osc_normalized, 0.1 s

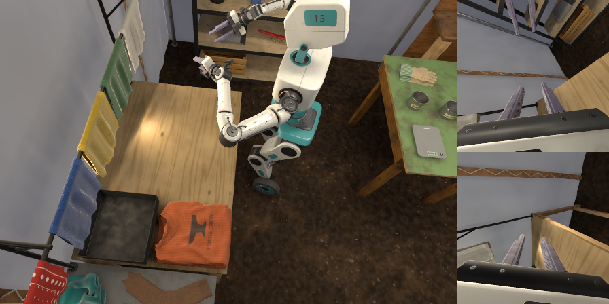R 555 -108 1096, 71 50 -50, -57 -1 -82, 44. L 552 99 1096, 72 -49 -49, -57 -1 -82, 46. Base. Camera 58 1120 2304, 12 -44 -89, -93 -37 6

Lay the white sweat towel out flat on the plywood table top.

[0.001, -0.004, -0.001, 0.000, 0.000, 0.000, 0.32, 0.000, 0.000, 0.000, 0.000, 0.000, 0.000, 0.28, 0.036, 0.001, 0.068]
